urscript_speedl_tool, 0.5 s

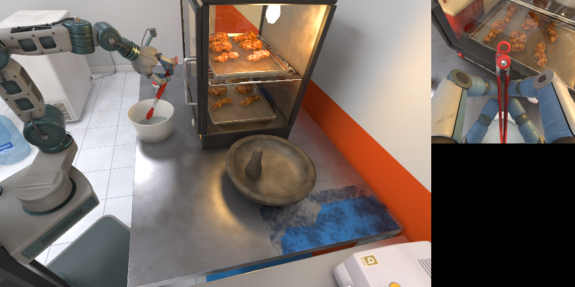R -175 426 842, 57 68 46, 13 48 -87, 20, tips 0 -20 152, 18 0 152, 0 19 152, -19 0 151. Camera 670, 3 69 72, 100 -4 0

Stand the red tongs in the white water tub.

speedl(in_tool([-0.054, 0.047, 0.095, -0.13, -0.11, -0.01]), a=5)
rq_move(248)
set_thumb([0.000, 0.000, 0.000])
set_index([0.000, 0.000, 0.000])
set_middle([0.002, 0.001, 0.001])
set_ring([-0.002, 0.000, 0.002])
